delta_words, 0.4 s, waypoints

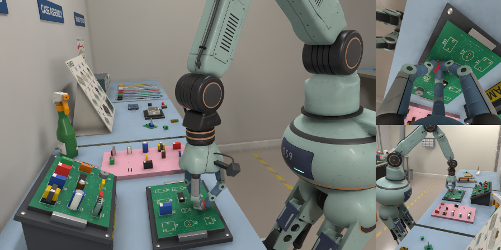R 22 365 562, 1 100 0, -98 1 -19, 0, tips 0 -10 145, 5 5 145, -5 5 144. Base. Camera 400, -1 31 95, 100 3 0

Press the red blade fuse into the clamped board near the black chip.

R left 1 up 2 away 1 tipright 1 open 10t500493500i506504500m494503500 B500501500
